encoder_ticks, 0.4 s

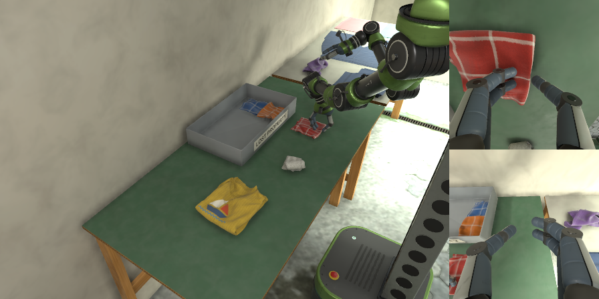R joints 45 12 105 64 -104 45, 575 -462 261, 82 -1 -57, 4 -100 8, 25, tips 0 -21 146, 12 21 146, -12 21 147. L joints -44 39 39 26 -106 44, 448 -189 28, 3 0 -100, -100 1 -3, 24, tips 0 21 145, 12 -20 147, -12 -20 146. Torso joints 688. Base. Camera -27 1161 1004, 48 -61 -62, -81 -59 -4
2554,2188,3244,2777,868,2555,25,0,-21,146,12,21,146,-12,21,147,1553,2494,2489,2347,840,2548,24,0,21,145,12,-20,147,-12,-20,146,688,0,0,2048

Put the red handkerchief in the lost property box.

2554,2188,3244,2777,868,2556,25,0,-22,145,12,20,146,-12,21,146,1556,2557,2338,2350,904,2507,24,0,21,145,12,-21,146,-12,-20,147,688,0,0,2048
